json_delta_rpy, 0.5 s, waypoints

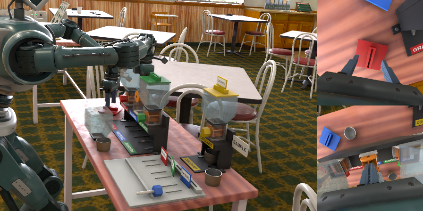R 506 -82 205, 1 0 -100, 0 -100 0, 2. L 461 222 52, 0 0 -100, -62 -78 0, 66. Base. Camera -74 -1553 667, 39 87 -31, 92 -38 8

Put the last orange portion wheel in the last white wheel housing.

{"right": {"position": {"x": 0.4, "y": -0.1, "z": -45.5}, "grip": 0.00}, "left": {"position": {"x": 0.7, "y": 0.3, "z": -24.3}, "rotation": {"roll": -0.5, "pitch": 0.0, "yaw": 0.2}, "grip": 0.35}, "base": {"forward": -0.2, "left": 0.0, "turn_left": 0.0}}
